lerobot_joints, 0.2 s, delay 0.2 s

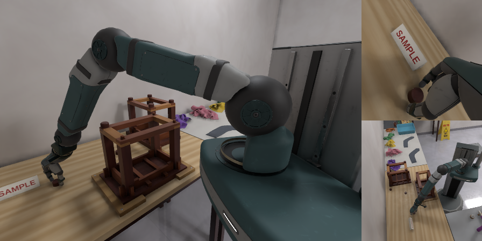R joints 36 66 77 0 0, 621 -387 818, 0 0 -100, 81 -58 0, 25, tips 15 19 125, 15 75 125, 6 44 74. Torso joints 701. Base. Camera 272 280 1267, -21 -92 -33, -97 23 0
{"j1.pos": 35.9, "j2.pos": 66.0, "j3.pos": 77.3, "j4.pos": -0.2, "j5.pos": -0.3, "grip.pos": 26, "thumb_x.pos": 15.2, "thumb_y.pos": 19.4, "thumb_z.pos": 124.7, "index_x.pos": 15.1, "index_y.pos": 74.8, "index_z.pos": 125.4, "middle_x.pos": 6.2, "middle_y.pos": 43.6, "middle_z.pos": 74.2, "t1.pos": 700.7, "forward.pos": 0.0, "left.pos": 0.0, "turn_left.pos": 0.0}

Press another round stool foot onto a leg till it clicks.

{"j1.pos": 35.9, "j2.pos": 66.1, "j3.pos": 77.1, "j4.pos": -0.3, "j5.pos": -0.3, "grip.pos": 17, "thumb_x.pos": 15.2, "thumb_y.pos": 25.4, "thumb_z.pos": 124.7, "index_x.pos": 15.1, "index_y.pos": 69.8, "index_z.pos": 125.3, "middle_x.pos": 6.1, "middle_y.pos": 43.8, "middle_z.pos": 74.0, "t1.pos": 700.7, "forward.pos": -0.1, "left.pos": 0.0, "turn_left.pos": 0.0}
